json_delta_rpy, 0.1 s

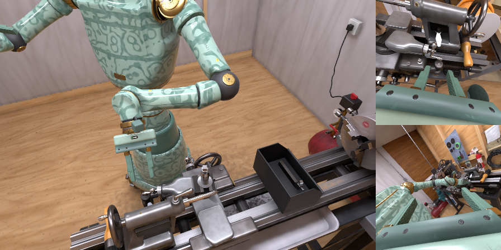R 438 -112 313, -21 98 -7, 91 17 -38, 110. L 503 355 50, 58 46 -67, 62 -78 0, 41. Camera 764 664 625, -61 -35 -72, -45 89 -5

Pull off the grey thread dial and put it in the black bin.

{}
